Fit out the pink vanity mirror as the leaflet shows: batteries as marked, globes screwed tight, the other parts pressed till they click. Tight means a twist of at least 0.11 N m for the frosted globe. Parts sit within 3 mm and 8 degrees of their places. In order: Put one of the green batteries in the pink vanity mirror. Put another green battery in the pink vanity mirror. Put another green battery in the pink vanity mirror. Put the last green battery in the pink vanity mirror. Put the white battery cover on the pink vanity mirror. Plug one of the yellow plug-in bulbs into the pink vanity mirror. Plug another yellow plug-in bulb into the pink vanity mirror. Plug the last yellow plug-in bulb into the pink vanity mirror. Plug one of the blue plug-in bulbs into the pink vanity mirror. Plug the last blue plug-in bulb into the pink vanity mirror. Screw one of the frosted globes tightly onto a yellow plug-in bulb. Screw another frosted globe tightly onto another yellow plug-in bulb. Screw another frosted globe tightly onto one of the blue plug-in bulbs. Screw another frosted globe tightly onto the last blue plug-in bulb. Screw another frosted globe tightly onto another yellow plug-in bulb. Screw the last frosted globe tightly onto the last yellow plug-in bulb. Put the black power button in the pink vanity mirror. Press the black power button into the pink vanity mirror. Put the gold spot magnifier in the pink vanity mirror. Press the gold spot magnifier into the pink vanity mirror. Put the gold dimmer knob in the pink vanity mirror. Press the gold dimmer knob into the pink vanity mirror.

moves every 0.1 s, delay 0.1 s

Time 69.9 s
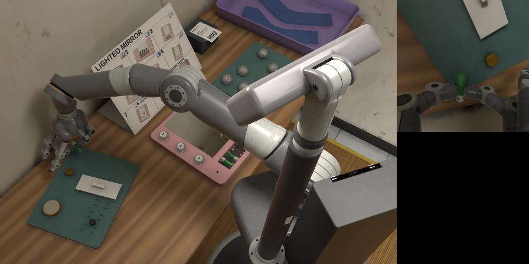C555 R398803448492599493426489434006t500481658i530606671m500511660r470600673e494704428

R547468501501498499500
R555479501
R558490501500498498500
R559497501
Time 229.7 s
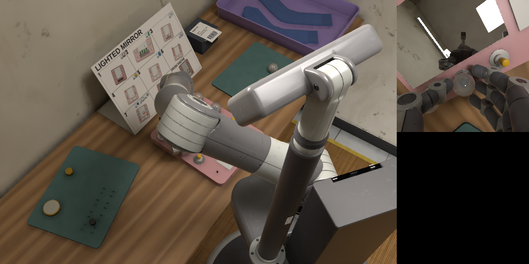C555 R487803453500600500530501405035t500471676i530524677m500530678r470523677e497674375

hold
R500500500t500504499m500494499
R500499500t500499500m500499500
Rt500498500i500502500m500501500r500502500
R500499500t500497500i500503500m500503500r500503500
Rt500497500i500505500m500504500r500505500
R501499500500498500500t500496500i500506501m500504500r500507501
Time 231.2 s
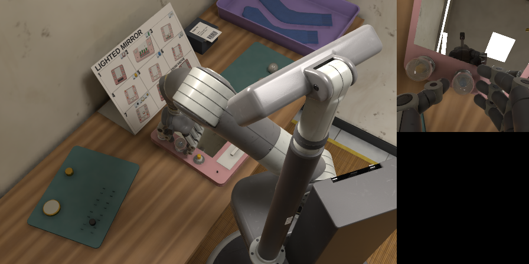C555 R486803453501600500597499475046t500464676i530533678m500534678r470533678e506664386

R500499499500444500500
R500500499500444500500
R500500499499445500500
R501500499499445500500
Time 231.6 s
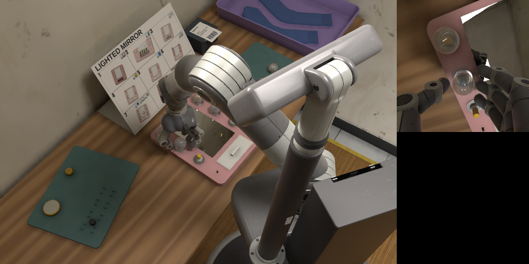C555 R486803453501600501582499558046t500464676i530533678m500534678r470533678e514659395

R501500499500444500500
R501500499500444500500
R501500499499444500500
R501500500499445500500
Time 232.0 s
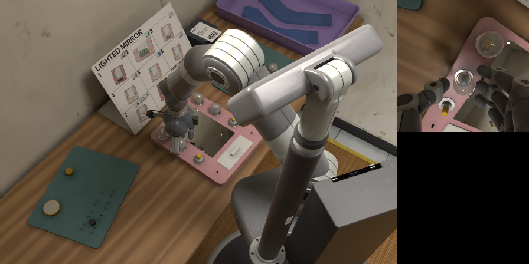C555 R486803452500600501498499600046t500464676i530533678m500534678r470533678e523655404

R501500501500444500500
R502500500500444500500
R502499500499445500500e512498513
R501499501499444500500
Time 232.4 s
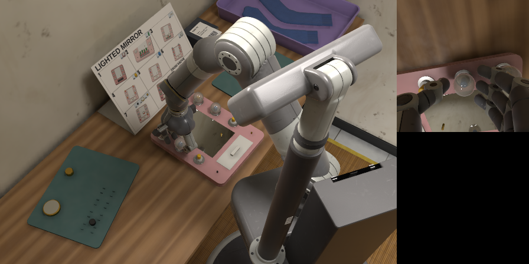C555 R487803452500600501430500571046t500464676i530533678m500534678r470533678e528654410

R500500501500444500500
R500501501500444500500
R501500501500444500500
R500500502499444500500
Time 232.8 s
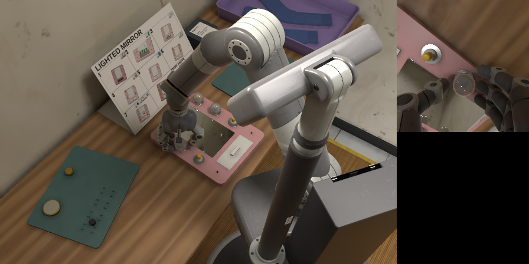C555 R487803452500600500400500493046t500464676i530533678m500534678r470533678e533654416

R500500501499445500500
R500500501500445500500
R500500500500444500500
R499500500500444500500e509503512
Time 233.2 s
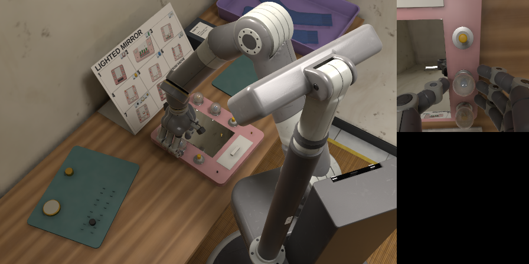C555 R487803453500600500441500420046t500464676i530533678m500534678r470533678e538655423

R499501501500444500500
R499501500500446500500
R500500500500457500500
R500500500500470500500t500504500i500496500m500495500r500496500
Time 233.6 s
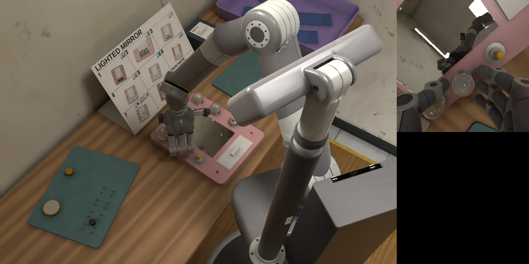C555 R487803453500600500522500402046t500464676i530533678m500534678r470533678e543657429

R500501500500485500500t500511500i500489500m500488500r500489500
R500501500500496500500t500504499i500499500m500498499r500498500
Rt500507498i500498499m500497498r500498499
Rt500510496i500498498m500494497r500498498
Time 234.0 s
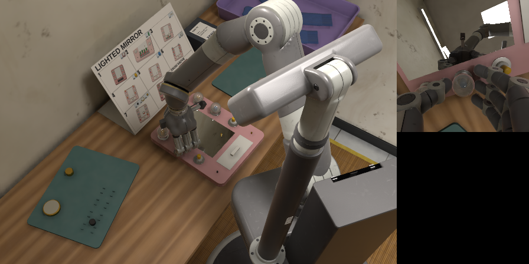C555 R487804453500600500549500413037t500469676i530526678m500530679r470527678e544658431

Rt500511496m500493498
Rt500512497i500495499m500491498r500495499
R500499500500502500500
R500499499500511501500m500490498
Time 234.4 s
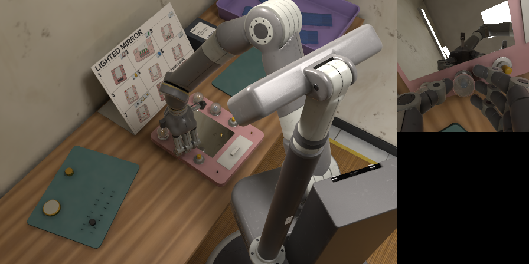C555 R487804453500600500548500412036t500471675i530525676m500531678r470525676e544658431

R501499499500524501500t500511497i500498500m500489498r500498500
R501499499500539500500r500498500
R501499498500551500500m500488498
R501499498500556500500t500512497i500499500e487495483
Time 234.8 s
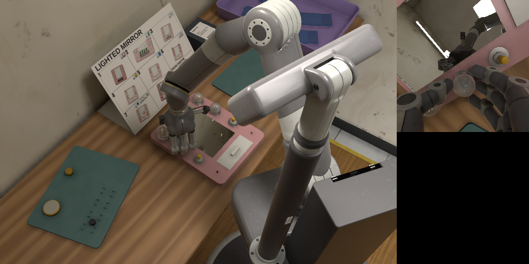C555 R487804453500600500515500401036t500472675i530522676m500531678r470522676e543657429

R501499498500557500500i500499500
R500499498500557500500r500499500
R500500498500557500500i500499500m500487497
R500500498501557500500
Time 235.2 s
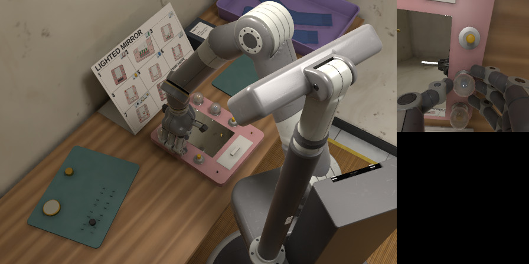C555 R487804453500600500435499424036t500472676i530521676m500531679r470521676e537655422

R500499498501557500500
R499499499500557500500
R499500499500556500500
R499500499500556500500e484501482
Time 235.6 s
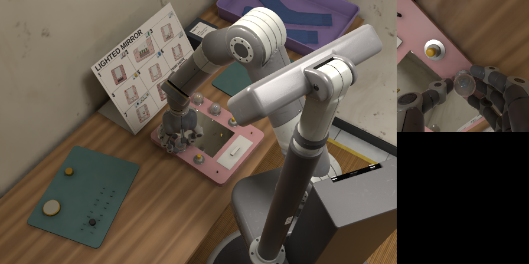C555 R487804453500600500400500501036t500472676i530520676m500531679r470520676e532654416

R499499499500557500500
R499500500500557499500
R499500501500556499500
R499500501500556500500
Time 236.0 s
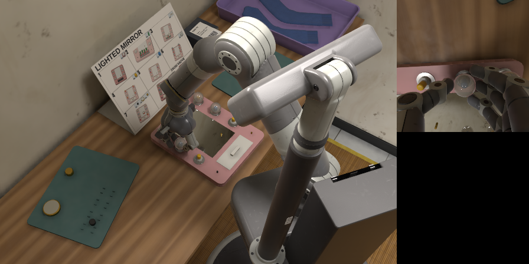C555 R487804452500600500445500584036t500472676i530520676m500531679r470520676e524655407

R500500501500556500500
R500500501500556500500
R500500501500556500500
R501500501500556500500
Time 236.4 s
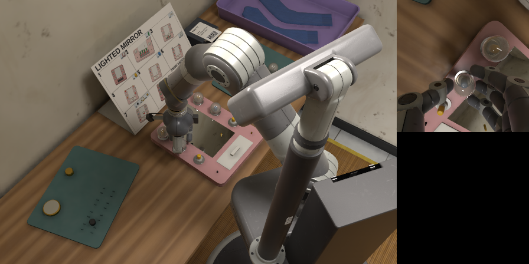C555 R486804452500600500529500596036t500472676i530520676m500531679r470520676e518657400

R501500501500556499500
R501500501500556499500
R502500501500556500500e482510480
R502500501500556500500
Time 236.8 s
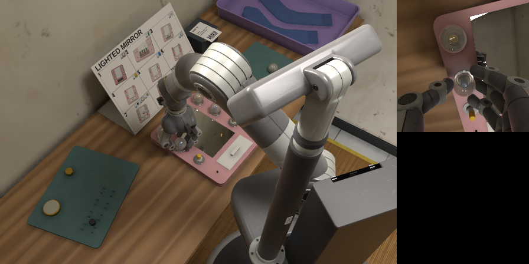C555 R486804453501600500587499550036t500472676i530520676m500531679r470520676e513660395

R502500500500556500500
R502500500500556500500
R502500499500556500500
R502500499500556500500
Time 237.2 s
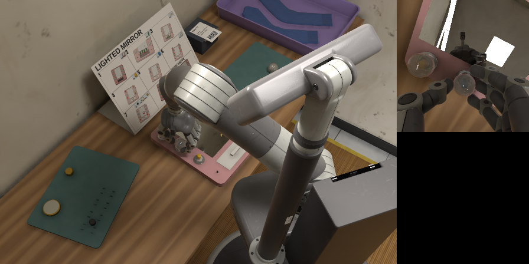C555 R486804453500600500594500466036t500472676i530520676m500531679r470520676e505665386

R502500499500554500500
R501500499500543500500
R501500499500530500500
R501500499500516500500t500513496i500499500m500486496r500499500
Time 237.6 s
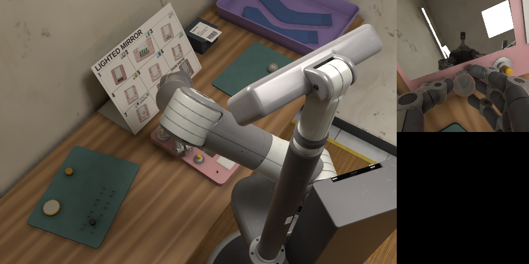C555 R486804453500600500543500410035t500472676i530520676m500531679r470520676e498673377

hold
hold
R502500499t500509497m500489498
R502499499t500503499m500496499
Rt500499500i500501500m500501500r500501500
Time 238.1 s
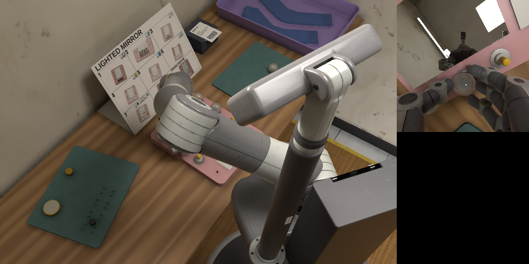C555 R486804453499600500530500405034t500473676i530519676m500531679r470519676e497675375

Rt500498500i500503500m500502500r500503500
Rt500497500i500505500m500504500r500505500
Rt500496500i500505500m500505500r500505500
Rt500493499i500510501m500504499r500510501
Rt500494500i500509502m500500499r500509502
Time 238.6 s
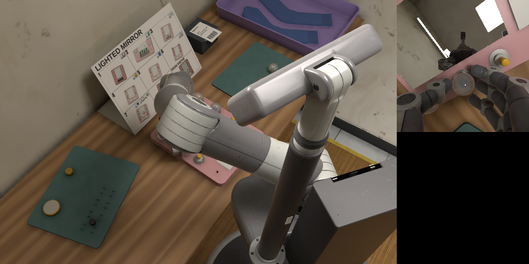C555 R487804453500600500530500405042t500469676i530523676m500534679r470523676e497674375

Rt500496500i500508502r500508502
R500498501t500499500
R500496500
R500488500
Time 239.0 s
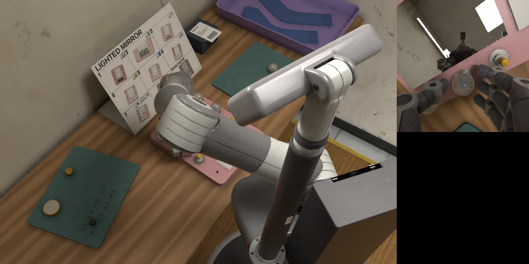C555 R487803453500600500530500405048t500464676i530533678m500535678r470533678e497674375

R500477500i500501500r500501500
R503470502500497500500t500497500i500503500m500502500r500503500
R507468506499492500500
R514476513499483500500i500503500r500503500
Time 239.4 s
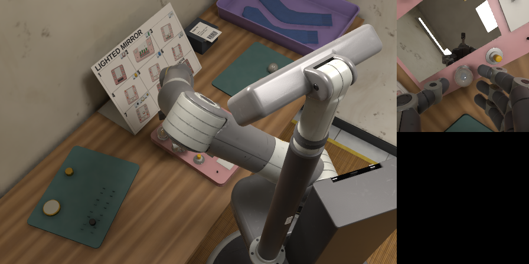C555 R487794454499600500532501405048t500464676i530534678m500535678r470534678e501669373

R522490521500473499500
R529498527500464499500
R533500532500458500500
R536500534500455500500
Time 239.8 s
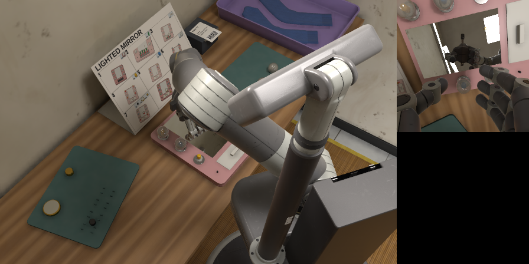C555 R498788464500600499572500431052t500461676i530537678m500536678r470537678e512659388

R536499534500454500500
R535499534500454500500
R536500533500455500500
R535500533500456500500
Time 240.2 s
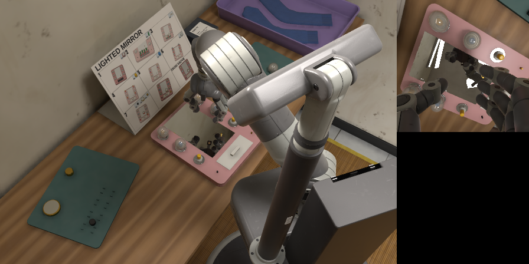C555 R512788477500600499599500486052t500461676i530537678m500536678r470537678e520656402

R535499532501456500500
R535499532501456500500
R535500533500456500500
R535500533500456500500
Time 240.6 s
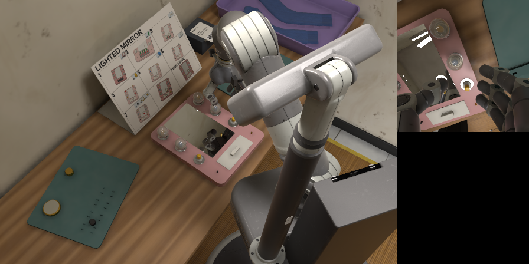C555 R527788492501600500586500551052t500461676i530537678m500536678r470537678e531655416

R535500532500457500500
R535499532501456500500
R535500533501456501500
R535500533500456500500
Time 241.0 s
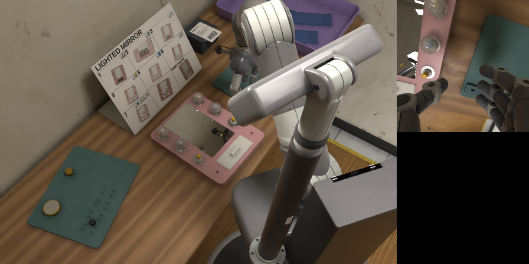C555 R543788506501600500534500594052t500461676i530537678m500536678r470537678e542657429

R535500532500456500500
R532500530500459500500e523511522
R530500528501462500500e521511519
R523502522501470500500
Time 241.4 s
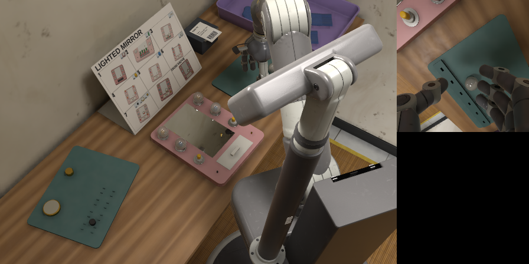C555 R558788521500600500469500595052t500461676i530537678m500536678r470537678e554662440

R516504515500480500500
R509504508500489500500
hold
hold
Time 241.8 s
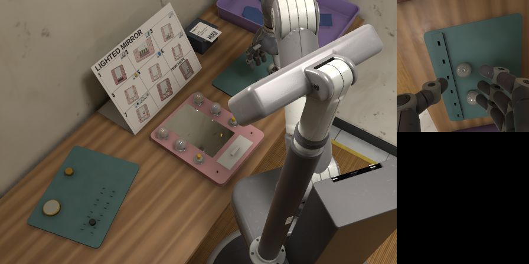C555 R565790528500600500439500579052t500461676i530537678m500536678r470537678e560665446

hold
hold
R500506500
R500513500
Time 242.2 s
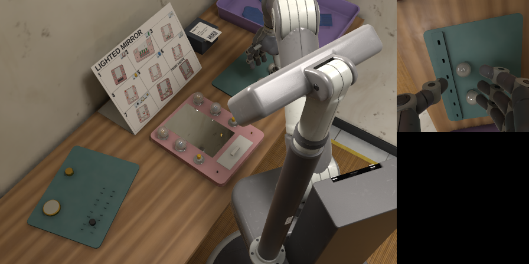C555 R565790528500600500439500579052t500461676i530537678m500536678r470537678e560665446

R500522501
R500527501
R500528500
R500525500
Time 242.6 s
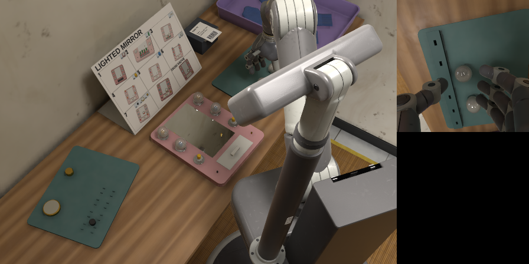C555 R565798528500600500439500580052t500461676i530537678m500536678r470537678e559669450

R500519500
R500513500t500504500i500496500m500496500r500495500
R500508499t500512500i500488500m500488500r500488500
R500504500i500488500m500488500r500488500
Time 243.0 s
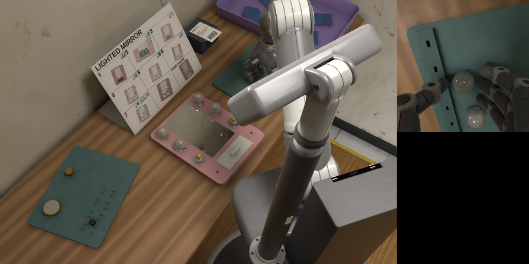C555 R565807528500600500439500580051t500462676i530536678m500536678r470536678e559674454

R500502500t500507500i500494500m500494500r500498500
Rt500502499i500501499m500499499r500500499
Rt500504498i500501499m500498498r500500499
Rt500505498m500496498r500498499
Rt500506499i500498500m500495499r500497500
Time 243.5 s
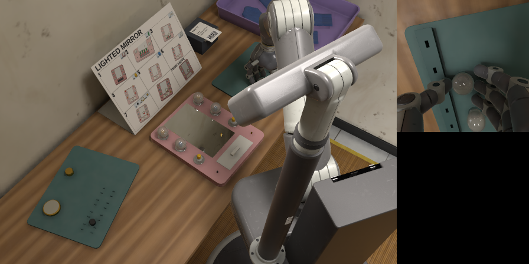C555 R565809528500600500439500579037t500470675i530527677m500530678r470527677e559674454

Rt500505499m500494499
Rr500498500
Ri500498500m500493499r500498500
hold
Rt500505499
R500498500
R500495500
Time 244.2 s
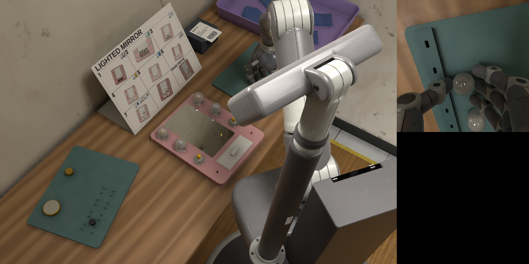C555 R565809528500600500439500580036t500471675i530524677m500530678r470524677e559674454

R500481500
R500465500500499500500
R498455498500496500500
R496455494500491500500
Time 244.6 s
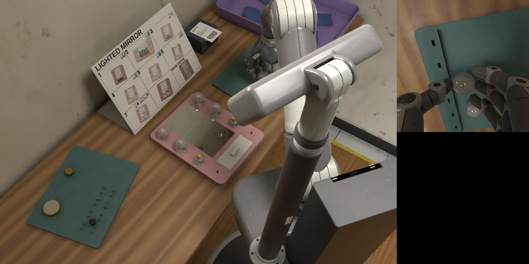C555 R565798528500600501438499579036t500471675i530524677m500530678r470524677e560670450

R492469488500482500500i500499500m500492498r500499500
R488488482499473500500
R484499476499464500500
R481501472499458500500
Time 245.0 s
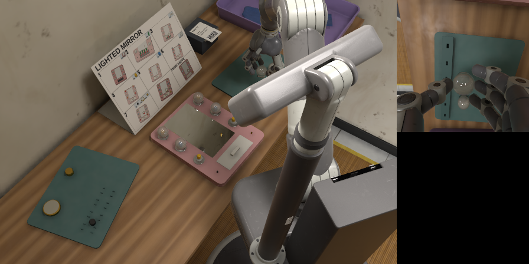C555 R561787522499600500416499554036t500471675i530524677m500530678r470523677e562661442

R480499469500455500500
R480499469500454500500e502487482
R480500469500453499500e502488484
R479500469499454500500e504489485
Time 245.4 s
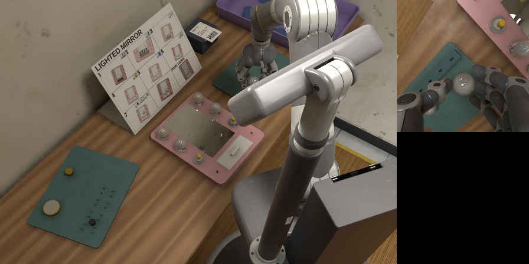C555 R552787508500600501401500487036t500471675i530523677m500530678r470523677e564655434

R480500470499454500500
R480500470500454500500
R480500469500454500500
R480500469499454500500
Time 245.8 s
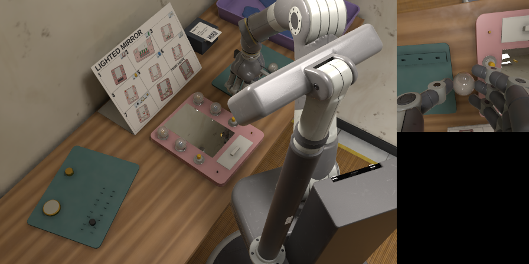C555 R543787494500600501434500425036t500471675i530523677m500530678r470523677e566650427

R482500472499458500500
R484500476499464500500
R488500483500474500500
R492500489500483500500
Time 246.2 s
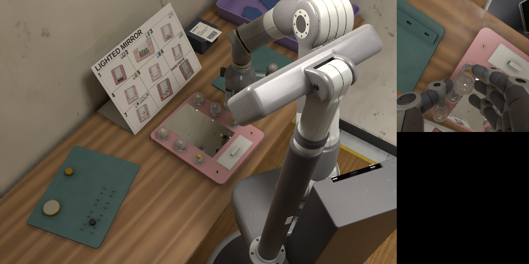C555 R536787483500600500488500401036t500471675i530523677m500530678r470523677e567647422

R496500494499491501500
hold
R500500500
hold
